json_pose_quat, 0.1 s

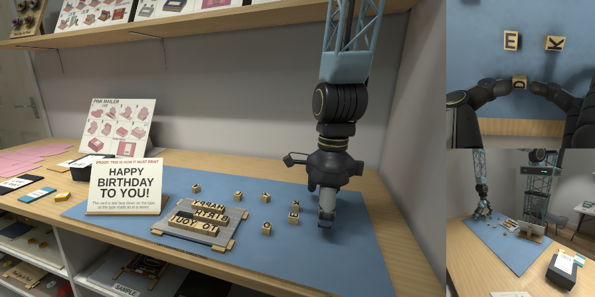R 533 -286 32, 0 0 -100, 99 -15 0, 25, tips 0 -25 158, 30 122 159, 0 23 160, -30 125 157. Camera 16 -167 374, 92 22 -31, 23 -97 -3
{"arm": {"position": [0.533, -0.286, 0.032], "rotation": [0.002, -0.758, -0.653, -0.002], "gripper": 0.025, "thumb": [0.000, -0.025, 0.158], "index": [0.030, 0.122, 0.159], "middle": [0.000, 0.023, 0.160], "ring": [-0.030, 0.125, 0.157]}}

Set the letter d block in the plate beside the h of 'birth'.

{"arm": {"rotation": [0.000, -0.757, -0.653, -0.002], "gripper": 0.016, "thumb": [0.000, -0.021, 0.158], "index": [0.030, 0.124, 0.157], "middle": [0.000, 0.019, 0.160]}}
